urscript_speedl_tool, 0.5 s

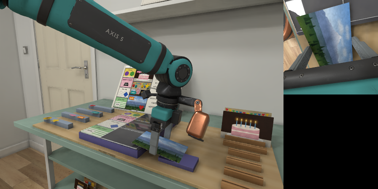R 60 244 491, -12 99 7, 48 -1 88, 101. Camera 288, 0 19 98, 100 0 0

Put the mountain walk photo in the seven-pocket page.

speedl(in_tool([0.015, 0.001, -0.047, 0.00, -0.01, 0.00]), a=5)
rq_move(27)
